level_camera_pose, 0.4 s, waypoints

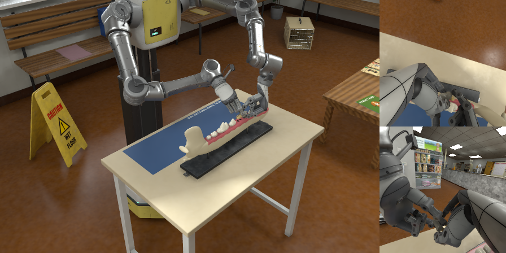R 211 840 1317, 54 82 -18, 5 -24 -97, 25, tips 14 21 134, 16 76 136, 7 48 68, -11 46 60. L 222 845 1319, -83 52 -21, -55 -83 12, 5, tips 16 -34 134, 17 -62 136, 7 -48 69, -11 -46 61. Base. Camera 1064, -1 57 82, 100 1 0
R553710579554582482505476403025t500500500i500500500m500500500r500500500 L556711580417552479445417512005t500500500i500500500m500500500r500500500 B500500500

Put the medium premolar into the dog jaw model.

R548703580554582482505476403036t499494499i500511499m499499511r500498510 L555713586427568488432431523000t500489497i503513496m500500499
